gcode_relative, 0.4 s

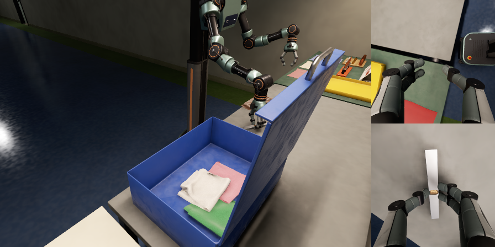R 515 -526 838, 2 -2 -100, 77 -64 2, 14, tips 0 -15 145, 12 16 146, -12 16 146. L 528 190 978, 12 -37 -92, -99 1 -14, 34, tips 0 26 145, 12 -25 146, -12 -25 147. Base. Camera 700 -1547 1458, -44 72 -54, 86 52 0

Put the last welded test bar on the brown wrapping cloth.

T1 G91 G1 X0.7 Y9.1 Z20.7 A-0.3 B-0.2 C1.0 S0.0
T2 G91 G1 X0.0 Y0.0 Z0.0 A0.0 B0.0 C0.0 S34.2
